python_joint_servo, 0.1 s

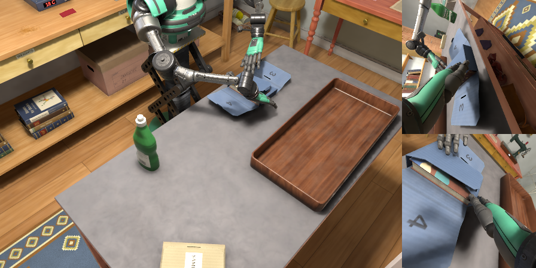R joints 70 27 -58 58 85 -78 -60, 597 -146 969, 3 -14 -99, 14 98 -14, 30, tips 56 104 74, 26 144 96, 4 154 101, -18 145 97, -40 122 85. L joints 35 58 -45 129 58 -56 -30, 428 111 983, 43 7 -90, -19 98 -1, 31, tips 55 -104 75, 26 -145 96, 4 -154 102, -17 -145 97, -40 -123 85. Torso joints 323. Base. Camera 1133 -1047 1967, -46 49 -74, 73 68 0
right.servo_j([1.221, 0.475, -1.019, 1.020, 1.489, -1.364, -1.047])
right.gripper.move(0.030)
right.move_thumb(0.056, 0.104, 0.074)
right.move_index(0.026, 0.144, 0.096)
right.move_middle(0.004, 0.154, 0.101)
right.move_ring(-0.018, 0.145, 0.097)
right.move_little(-0.040, 0.122, 0.085)
left.servo_j([0.618, 1.014, -0.778, 2.243, 1.018, -0.981, -0.526])
left.gripper.move(0.031)
left.move_thumb(0.055, -0.104, 0.075)
left.move_index(0.026, -0.145, 0.096)
left.move_middle(0.004, -0.154, 0.102)
left.move_ring(-0.017, -0.145, 0.097)
left.move_little(-0.040, -0.123, 0.085)
torso.move(0.323)
base.move(0.000, 0.000, 0.000)

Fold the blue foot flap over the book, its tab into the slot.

right.servo_j([1.221, 0.475, -1.018, 1.019, 1.490, -1.364, -1.048])
right.gripper.move(0.029)
right.move_thumb(0.055, 0.104, 0.074)
right.move_index(0.027, 0.144, 0.096)
right.move_middle(0.005, 0.153, 0.102)
right.move_little(-0.040, 0.123, 0.085)
left.servo_j([0.622, 1.009, -0.783, 2.241, 1.010, -0.991, -0.524])
left.gripper.move(0.030)
left.move_thumb(0.056, -0.103, 0.074)
left.move_index(0.027, -0.142, 0.098)
left.move_middle(0.005, -0.153, 0.102)
left.move_ring(-0.018, -0.145, 0.097)
